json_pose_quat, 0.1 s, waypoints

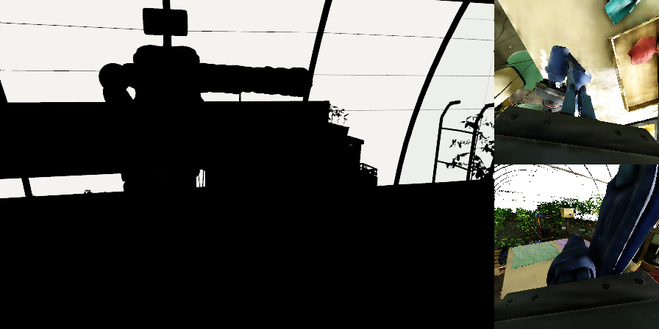R 667 50 990, 56 83 0, 80 -54 26, 4. L 702 5 1101, 0 0 -100, 83 -56 0, 7. Base. Camera 1862 -8 1282, -95 22 -23, 22 98 1
{"right": {"position": [0.667, 0.050, 0.990], "rotation": [0.245, -0.576, -0.413, -0.662], "gripper": 0.004}, "left": {"position": [0.702, 0.005, 1.101], "rotation": [0.001, 0.883, 0.469, -0.002], "gripper": 0.007}, "base": [0.000, 0.000, 0.000]}

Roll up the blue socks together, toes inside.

{"right": {"position": [0.668, 0.049, 0.991], "rotation": [0.246, -0.576, -0.412, -0.662], "gripper": 0.001}, "left": {"position": [0.703, 0.005, 1.100], "rotation": [-0.001, 0.882, 0.471, -0.003], "gripper": 0.008}}
